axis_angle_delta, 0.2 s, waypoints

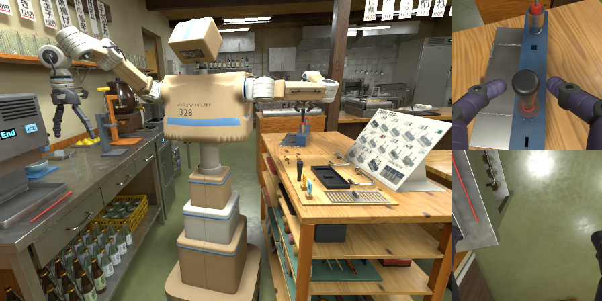R 488 -282 1139, 0 0 -100, 0 100 0, 126, tips 0 -74 146, 0 74 147. L -510 469 1081, -76 2 -65, 2 100 0, 39, tips 0 28 146, 0 -28 147. Base. Camera 1057 410 1296, -91 -28 -30, -28 96 -4

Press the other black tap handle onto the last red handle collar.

right position: 0.0 0.0 0.0; thumb: 0.0 0.0 0.0; index: 0.0 0.0 0.0
left position: 0.3 0.0 2.5; gripper: 3.9; thumb: 0.0 0.0 0.0; index: 0.0 0.0 0.0
base: 0.0 0.0 0.0
